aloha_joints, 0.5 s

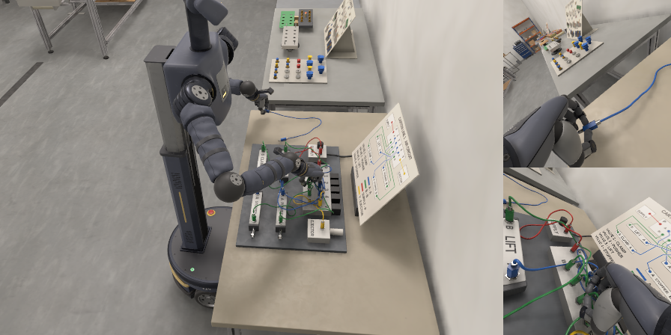R joints 53 53 -85 110 42 -36 26, 474 -134 71, 4 6 -100, 71 70 7, 0, tips 17 37 105, 19 55 108, 6 46 63, -10 43 56, -22 42 51. L joints -49 15 10 137 -20 -78 95, 214 391 39, 18 -3 -98, -14 -99 1, 2, tips 18 -34 106, 18 -57 108, 6 -45 63, -10 -42 56, -22 -42 51. Torso joints 780. Base. Camera 508 -1379 1250, -16 73 -66, 98 17 -4
[-0.862, 0.266, 0.167, 2.388, -0.343, -1.364, 1.653, 0.02, 0.018, -0.034, 0.106, 0.018, -0.057, 0.108, 0.006, -0.045, 0.063, -0.010, -0.042, 0.056, -0.022, -0.042, 0.051, 0.918, 0.928, -1.492, 1.924, 0.741, -0.620, 0.459, 0.00, 0.017, 0.037, 0.105, 0.019, 0.055, 0.108, 0.006, 0.046, 0.063, -0.010, 0.043, 0.056, -0.022, 0.042, 0.051, 0.780, 0.000, 0.000, 0.000]

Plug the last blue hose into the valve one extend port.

[-0.857, 0.285, 0.193, 2.432, -0.288, -1.396, 1.621, 0.00, 0.019, -0.041, 0.102, 0.020, -0.049, 0.104, 0.006, -0.045, 0.063, -0.010, -0.042, 0.056, -0.021, -0.041, 0.052, 0.917, 0.927, -1.492, 1.924, 0.739, -0.622, 0.460, 0.00, 0.018, 0.041, 0.103, 0.019, 0.051, 0.105, 0.006, 0.045, 0.065, -0.010, 0.042, 0.058, -0.022, 0.041, 0.052, 0.780, 0.000, 0.000, 0.000]
